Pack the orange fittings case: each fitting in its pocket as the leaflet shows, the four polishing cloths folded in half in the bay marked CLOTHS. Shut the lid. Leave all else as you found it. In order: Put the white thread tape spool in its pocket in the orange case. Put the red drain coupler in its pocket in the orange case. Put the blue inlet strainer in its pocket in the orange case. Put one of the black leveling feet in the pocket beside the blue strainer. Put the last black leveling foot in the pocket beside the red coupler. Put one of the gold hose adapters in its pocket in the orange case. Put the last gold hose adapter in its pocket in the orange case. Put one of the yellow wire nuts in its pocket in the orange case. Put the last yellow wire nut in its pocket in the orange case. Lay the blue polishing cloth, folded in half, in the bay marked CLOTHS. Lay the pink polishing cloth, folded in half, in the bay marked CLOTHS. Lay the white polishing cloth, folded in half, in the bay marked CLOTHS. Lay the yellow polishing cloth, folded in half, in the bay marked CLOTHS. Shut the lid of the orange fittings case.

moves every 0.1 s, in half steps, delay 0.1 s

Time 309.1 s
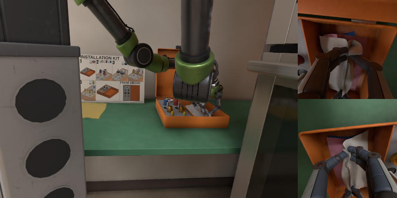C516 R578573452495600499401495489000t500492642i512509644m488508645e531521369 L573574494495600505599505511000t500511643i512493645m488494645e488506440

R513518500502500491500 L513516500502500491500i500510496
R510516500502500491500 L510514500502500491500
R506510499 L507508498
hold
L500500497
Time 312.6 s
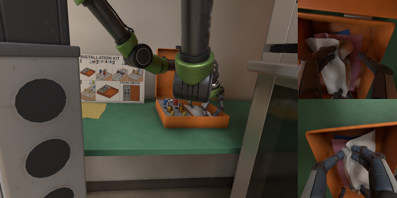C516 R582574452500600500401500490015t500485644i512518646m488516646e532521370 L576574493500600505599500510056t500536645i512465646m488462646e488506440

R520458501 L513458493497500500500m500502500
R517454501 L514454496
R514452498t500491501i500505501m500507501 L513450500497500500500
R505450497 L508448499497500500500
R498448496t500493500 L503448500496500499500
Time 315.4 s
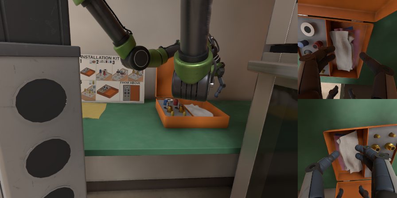C516 R574547449499600500401499489050t500466645i512533647m488533647e529521370 L568546490500600500599500511061t500540645i512461646m488462647e483511438

R444496497500492500500 L414496486500492500500
R440496496500490500500 L407498485500490500500
R437498499500488500500 L403498484499488502500
R432498502500486500500m500501500 L397498482499486502500
R428498504500486500500 L393498484500486503500
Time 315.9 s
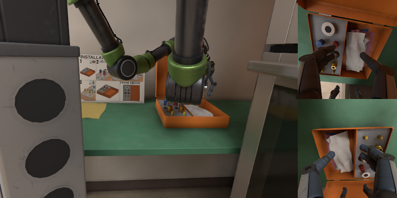C516 R561546449500600500402500481061t500460645i512538647m488538647e524523367 L549546488500600500598500519062t500540645i512461646m488461647e469520432

R424498506500484500500 L388498483502484501500
R423498508500482500500 L387498485499482502500
R423498510499480502500 L384498485499480502500
R423498513499478502500 L384500485499478502500
R424500516499476502500 L385500488500478503500
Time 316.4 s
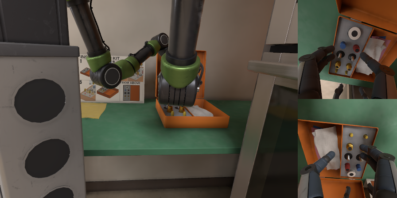C516 R545546451500600499405500469061t500460645i512538647m488539647e519524366 L525546485500600500595500532062t500540645i512461646m488461647e454528424

R421500522502474501500 L384500495500476503500
R420500526502472501500 L385500503499472502500
R421502535502470501500 L386502512499470502500
R422502543500468500500 L386504522500468500500
R423504549500466500500 L387504530502466501500
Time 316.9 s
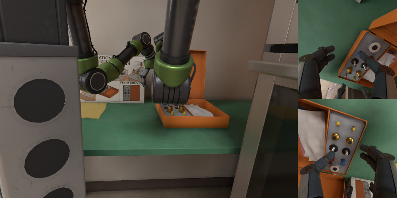C516 R529546457500600499414500450061t500460645i512538647m488539647e514523369 L501546486500600499587500550062t500540645i512461646m488461647e442531415

R424504554500466500500 L390504536500464503500
R427506557502464501500 L394504541500464503500
R430506559502464501500 L398506545500464503500
R433506559502464501500 L403506545502464501500
R436504559502466501500 L410506546502464501500
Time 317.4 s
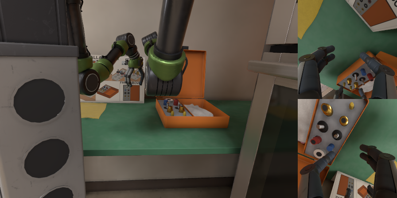C516 R513548470500600499429499429061t500460645i512538647m488539647e509519376 L478547495500600499571501571062t500540645i512461646m488461647e438532412

R442504556502466501500 L417504544500466500500
R447504555502468501500 L424504544499468502500
R453504550502470501500 L432504541500472503500
R461504543502476501500 L441504535500474503500
R473500527502484501500 L463502521
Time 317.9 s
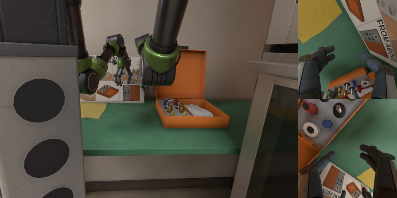C516 R502549482500600499447499415061t500460645i512538647m488539647e506513384 L463549505500600499553501585062t500540645i512461646m488461647e437531415

L480500509
L494498501502498501500
hold
hold
R501500498500500500500
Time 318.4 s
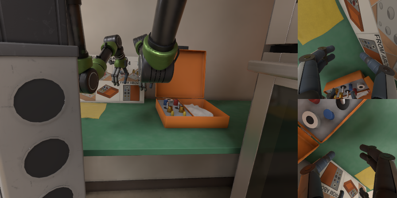C516 R500549483500600499450499413061t500460645i512538647m488539647e505512385 L460549506499600499549501587062t500540645i512461646m488461647e436531415

hold
hold
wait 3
R501498496 L504496495
hold
hold
